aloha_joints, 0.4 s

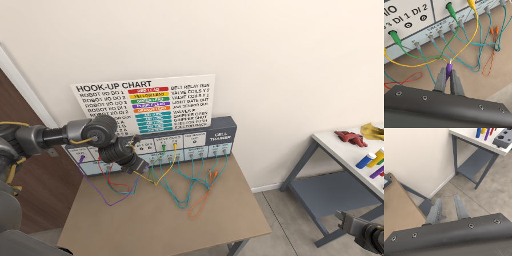R joints 38 72 -56 133 -57 -57 134, 465 -406 1075, 68 -10 -73, -15 -99 0, 30. L joints 67 62 -78 126 -73 -29 133, 460 338 1056, 35 -9 -93, -25 -97 1, 12. Torso joints 921. Base. Head 16 40. Camera 132 24 1626, 74 22 -64, 28 -96 0
[1.173, 1.077, -1.367, 2.204, -1.282, -0.503, 2.327, 0.11, 0.672, 1.251, -0.973, 2.330, -0.991, -1.002, 2.338, 0.27, 0.921, 0.000, 0.000, 0.000, 0.285, 0.698]

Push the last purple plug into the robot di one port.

[1.417, 0.999, -1.621, 2.085, -1.330, -0.522, 2.814, 0.00, 0.666, 1.252, -0.972, 2.328, -0.979, -1.003, 2.327, 0.27, 0.922, 0.000, 0.000, 0.000, 0.283, 0.698]
